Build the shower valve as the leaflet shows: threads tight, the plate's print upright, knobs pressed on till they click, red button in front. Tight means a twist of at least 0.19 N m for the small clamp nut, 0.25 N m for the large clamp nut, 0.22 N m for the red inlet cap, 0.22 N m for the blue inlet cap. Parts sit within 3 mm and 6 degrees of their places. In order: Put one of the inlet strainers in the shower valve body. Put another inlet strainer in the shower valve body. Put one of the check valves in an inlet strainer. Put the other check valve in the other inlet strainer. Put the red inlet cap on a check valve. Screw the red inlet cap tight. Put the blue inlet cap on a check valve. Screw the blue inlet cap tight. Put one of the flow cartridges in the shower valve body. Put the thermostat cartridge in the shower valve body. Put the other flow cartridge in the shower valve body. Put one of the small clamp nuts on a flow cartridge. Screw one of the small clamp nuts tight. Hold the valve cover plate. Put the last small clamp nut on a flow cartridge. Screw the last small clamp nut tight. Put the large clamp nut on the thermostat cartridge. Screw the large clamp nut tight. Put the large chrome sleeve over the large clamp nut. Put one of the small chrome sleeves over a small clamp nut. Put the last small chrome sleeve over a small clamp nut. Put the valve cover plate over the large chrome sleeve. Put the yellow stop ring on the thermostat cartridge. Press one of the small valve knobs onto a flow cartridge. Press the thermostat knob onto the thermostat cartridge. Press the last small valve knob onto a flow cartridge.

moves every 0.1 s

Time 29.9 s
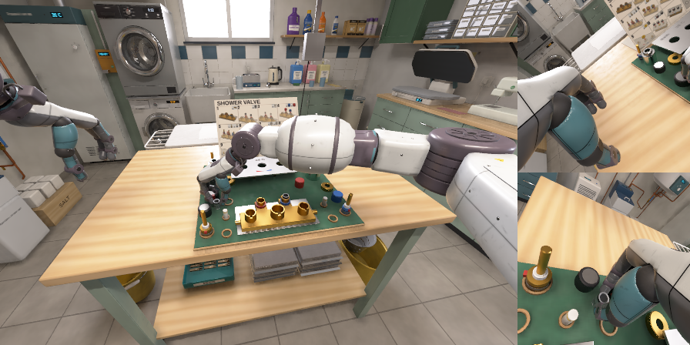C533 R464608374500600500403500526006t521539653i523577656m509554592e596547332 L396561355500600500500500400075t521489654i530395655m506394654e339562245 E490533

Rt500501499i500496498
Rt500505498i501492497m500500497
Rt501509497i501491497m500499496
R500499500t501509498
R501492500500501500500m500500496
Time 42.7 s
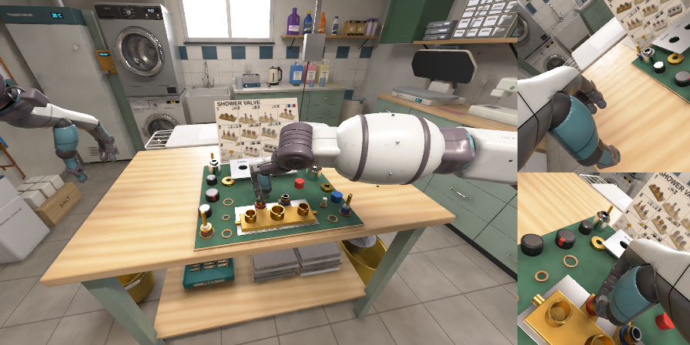C533 R502600372497600501457498590001t521542653i524571655m509556579e626540316 L396562355500600500500500400075t521489654i530395655m506394654e339562245 E490533

hold
hold
R500500500
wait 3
Rt502508498i501492497
Rt501504499i500496499
Rt499500500i500501500
Rt500499500
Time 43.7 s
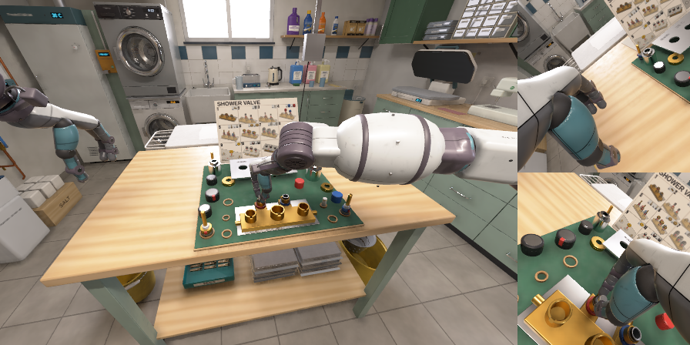C533 R502600372497600501457498590002t521541653i524572655m509556579e626540316 L396562355500600500500500400075t521489654i530395655m506394654e339562245 E490533

Rt500499500
Rt500499500i500501500
Rt501498500
Rt500494500i499506500m500500501
Rt501490500i499510499m500497505
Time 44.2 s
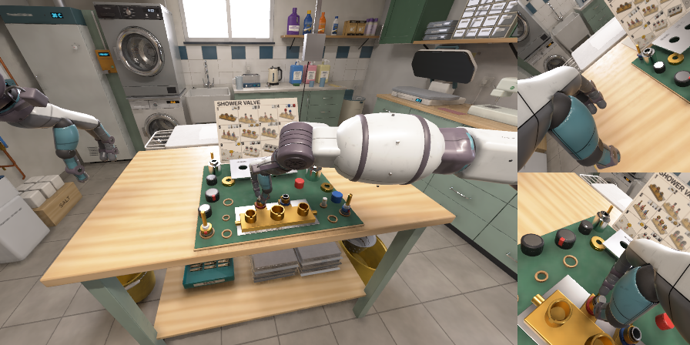C533 R502600372497600501457498590008t521537653i524576655m509555579e626540315 L396562355500600500500500400075t521489654i530395655m506394654e339562245 E490533

Rt500494500i499508499m500499509
Rt500498500m500501506
Rt500502500m500500504
Rt500501500i500501500m500500503
R502495500t500498500i500503500m500500503
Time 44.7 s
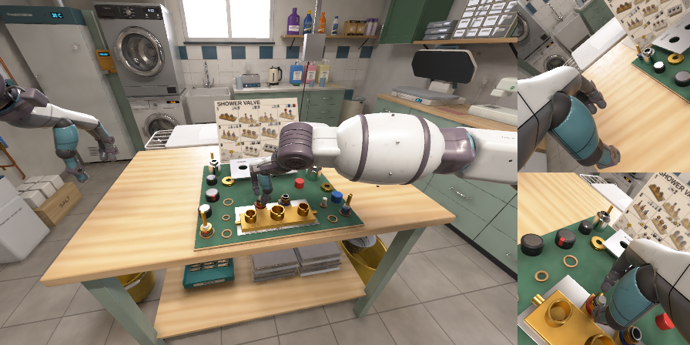C533 R502600372497600500457498590015t522533653i523583654m509554588e626540315 L396562355500600500500500400075t521489654i530395655m506394654e339562245 E490533

R505488501m500500503
R517486502m500500503
R532489502500500499500i499501500m500500503
R544494502e529497474
R548497503e533497469
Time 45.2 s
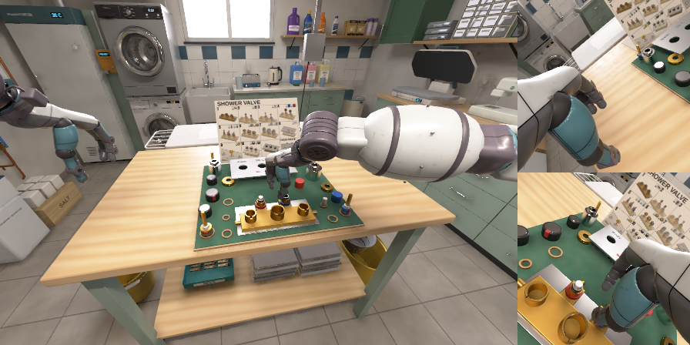C533 R517595373498600501457498590018t521531653i522586654m509554592e635538308 L396562355500600500500500400075t521489654i530395655m506394654e339562245 E490533

R549499503499500499500m500500501
R549501503
R548503503
R548503504
R547503504500501499500e523500469
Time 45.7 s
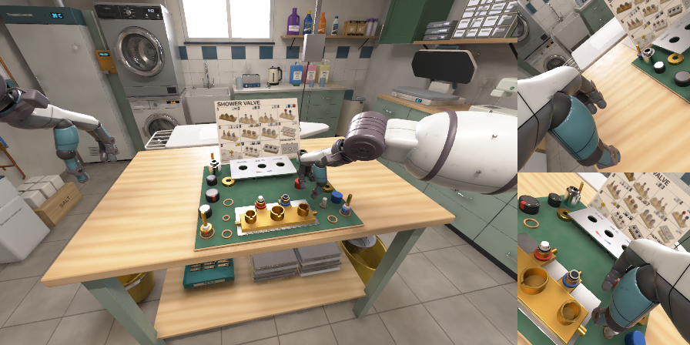C533 R543596374499600500457499590018t521531653i522586654m509554593e651540290 L395562355500600500500500400075t521489654i530395655m506394654e339562244 E490533

R545503503
R536503502499500499500
R525503502499500499500
R514502501
R505500501500500499500
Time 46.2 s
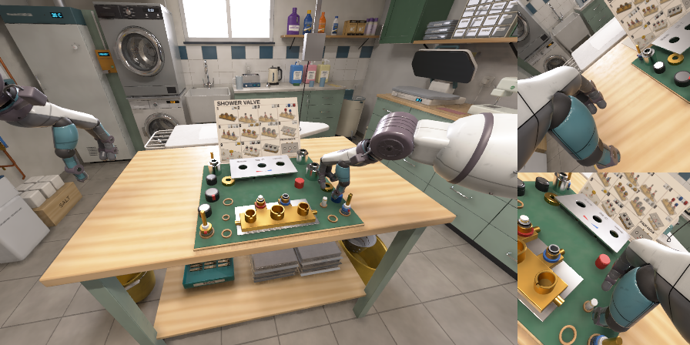C533 R558597375500600499458500591018t521531653i522586654m509554593e658540279 L396561355500600500500500400075t521489654i530395655m506394654e339562245 E490533

hold
R500500500
hold
R499505501
R497513503
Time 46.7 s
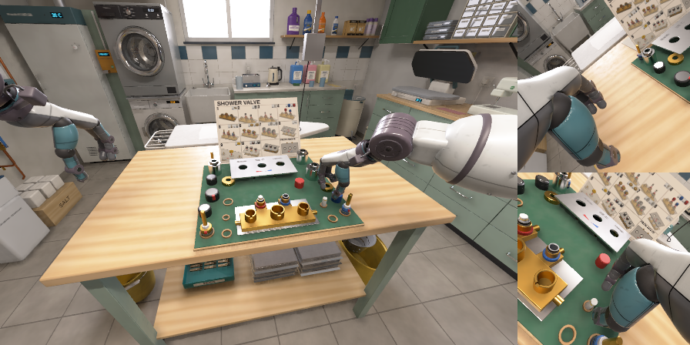C533 R558598375500600499458501591018t521531653i522586654m509554593e658540279 L396561355500600500500500400075t521489654i530395655m506394654e339562245 E490533

R497518503501500500500
R497517502
R498514501
R500512500
R500509500
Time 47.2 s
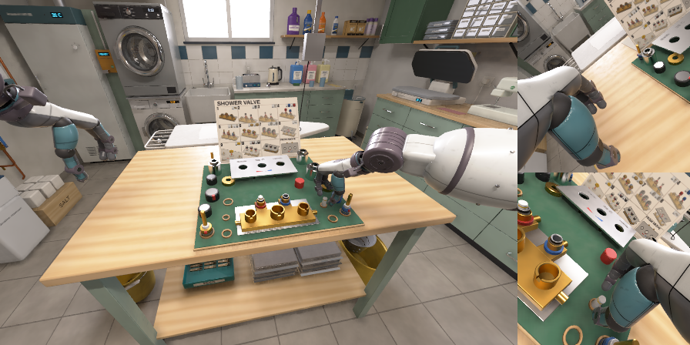C533 R557606376500600500458500591019t521531653i522586654m509554593e657543280 L396561355500600500500500400075t521489654i530395655m506394654e339562245 E490533

R500504500
hold
Rt500502500i500499500
Rt500505500i500496500
hold
Rt500504500i501496500
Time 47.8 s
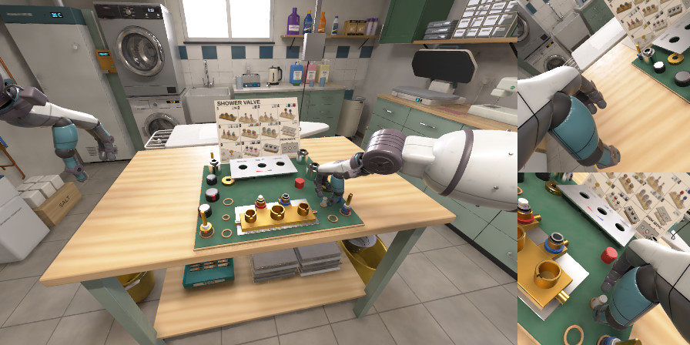C533 R557607376500600500458500591013t522535653i523583655m509554593e657543280 L396562355500600500500500400075t521489654i530395655m506394654e339562245 E490533

Rt500503500i501496500
Rt500503500
Rt500504500i500496500
Rt500504500i500496500
Rt500504500
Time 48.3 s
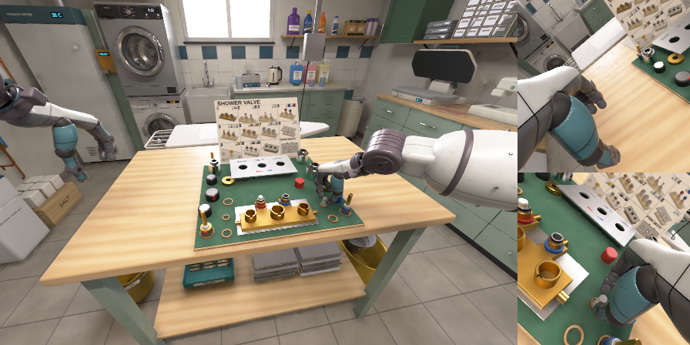C533 R557607376500600500458500591005t522540653i524577655m509554593e657543280 L396562355500600500500500400075t521489654i530395655m506394654e339562245 E490533

Rt499504500i500496500
Rt499504500i500496500
Rt500504500
R499498500t500501500i500499500e499497501
R497490500t501504498i501496498m500500498e499493502
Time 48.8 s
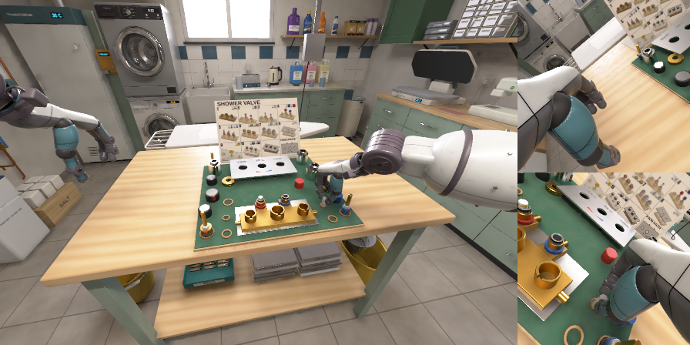C533 R556606376500600500458500591001t521543654i524575655m509554593e657543280 L395562355500600500500500400075t521489654i530395655m506394654e339562245 E490533

R491482500t501507497i501492497m500499496
R477478499t501509497
R463476499t501508498m500500496
R455478498m500500496
R453479498m500500496
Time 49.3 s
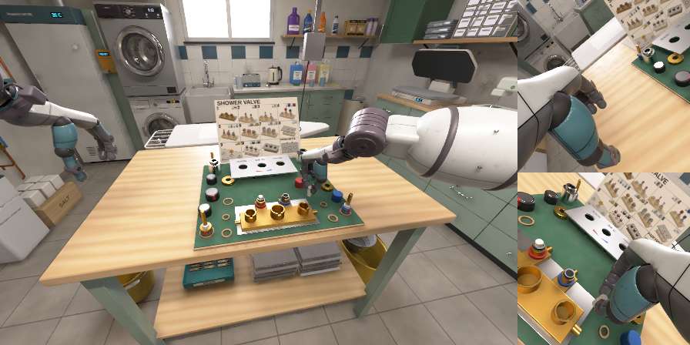C533 R540593375500600500458500591000t521544653i524573654m509554587e651538290 L396561355500600500500500400075t521489654i530395655m506394654e340562245 E490533

R454481498m500500496e475488531
R458483498e474487529
R468486499m500500496
R479492499
R490496499m500500497
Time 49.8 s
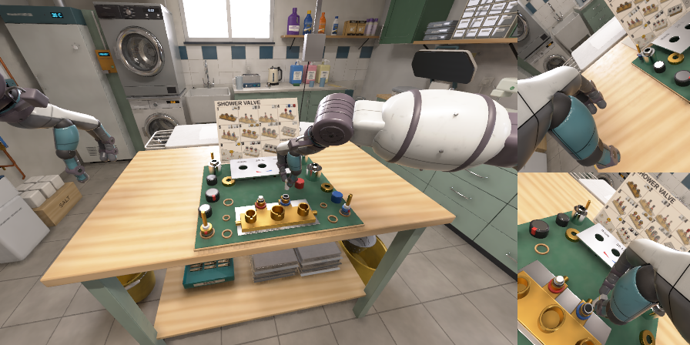C533 R522587375501600500458500591000t521544653i524573654m509554581e640535303 L396562355500600500500500400075t521489654i530395655m506394654e340562245 E490533

Rm500501498
R500500500500499501500
Rm500502498
R500500500
R500502500
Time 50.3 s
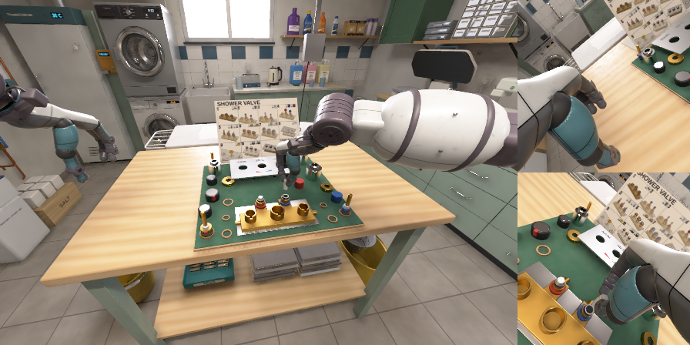C533 R522587375500600500457500590000t521544653i524573654m509556579e639535304 L396562355500600500500500400075t521489654i530395655m506394654e339562245 E490533

R501509499
R502516499
R502515500
R501512500
R500510500
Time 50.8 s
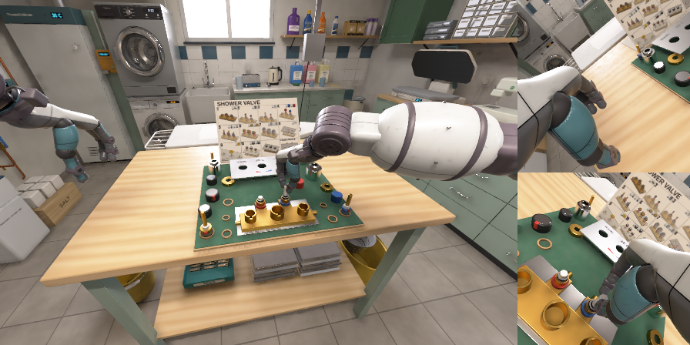C533 R523594375500600500457500590000t521544653i524573654m509556579e640538303 L396562355500600500500500400075t521489654i530395655m506394654e339562245 E490533

R500509500
R500511500e500500500
R500513499
R500512499
R500510500
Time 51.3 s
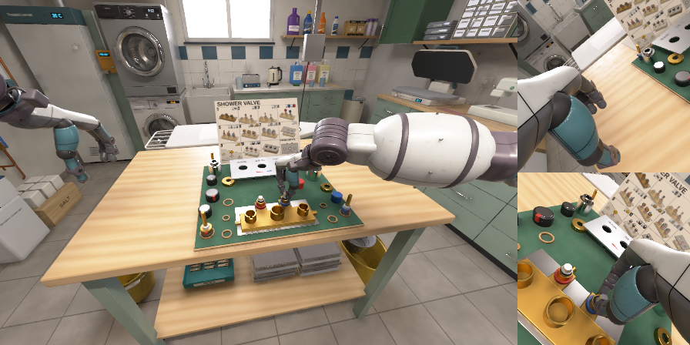C533 R523600375500600500457500590000t521544653i524573654m509556579e640539303 L396562355500600500500500400075t521489654i530395655m506394654e339562245 E490533

R500505500
hold
R500501500
hold
hold
Rt502507498
